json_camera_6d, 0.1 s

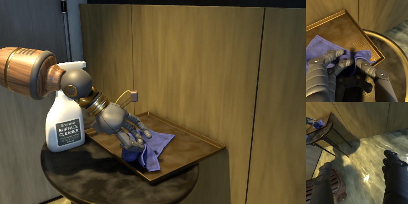R -133 295 140, 44 37 82, 64 51 -58, 126, tips 0 -75 145, 23 74 147, 0 74 147, -23 74 147. L -34 119 839, 66 70 29, 1 38 -93, 3, tips 0 6 142, 23 -41 146, 0 -15 144, -23 22 97. Camera 1063, -1 -95 -32
{"right": {"position": [-0.133, 0.295, 0.140], "rotation": [0.633, -0.774, 0.012, 0.636, 0.511, -0.578], "gripper": 0.126, "thumb": [0.000, -0.075, 0.145], "index": [0.023, 0.074, 0.147], "middle": [0.000, 0.074, 0.147], "ring": [-0.023, 0.074, 0.147]}, "left": {"position": [-0.034, 0.119, 0.839], "rotation": [0.755, -0.610, -0.242, 0.008, 0.379, -0.926], "gripper": 0.003, "thumb": [0.000, 0.006, 0.142], "index": [0.023, -0.041, 0.146], "middle": [0.000, -0.015, 0.144], "ring": [-0.023, 0.022, 0.097]}}

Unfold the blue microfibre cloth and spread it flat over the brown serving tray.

{"right": {"position": [-0.133, 0.295, 0.140], "rotation": [0.632, -0.775, 0.012, 0.637, 0.511, -0.578], "gripper": 0.126, "thumb": [0.000, -0.075, 0.145], "index": [0.023, 0.074, 0.147], "middle": [0.000, 0.074, 0.147], "ring": [-0.023, 0.074, 0.147]}, "left": {"position": [-0.043, 0.089, 0.830], "rotation": [0.753, -0.601, -0.269, -0.028, 0.379, -0.925], "gripper": 0.000, "thumb": [0.000, -0.004, 0.137], "index": [0.023, -0.040, 0.146], "middle": [0.000, -0.001, 0.139], "ring": [-0.023, 0.022, 0.097]}}
